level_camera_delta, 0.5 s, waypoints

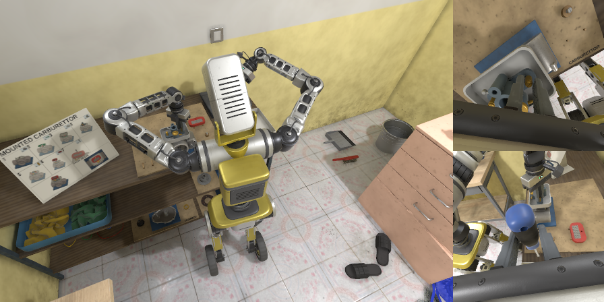R 7 704 1008, -71 55 -44, -51 1 86, 32. L -251 882 911, 1 100 0, 90 0 -43, 16. Base. Camera 1057, -1 76 65, 100 1 0

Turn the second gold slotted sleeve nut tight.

R500499500500500500490 L500500500499368500500 B500500500
